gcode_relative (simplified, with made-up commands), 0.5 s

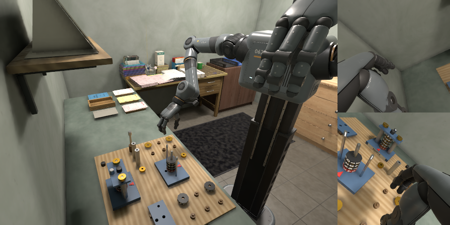R 395 -314 143, 1 1 -100, 99 -12 1, 57, tips 16 10 124, 27 84 125, 6 83 124, -13 40 66. L 579 180 586, -1 0 -100, -100 -1 1, 96, tips 17 13 122, 29 -106 123, 6 -107 125, -18 -107 121. Base. Camera 917 282 674, -57 -66 -48, -76 65 1

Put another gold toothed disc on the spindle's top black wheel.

T1 G91 G1 X-43.9 Y-56.8 Z-59.5 A0.0 B0.3 C3.5 S57.3
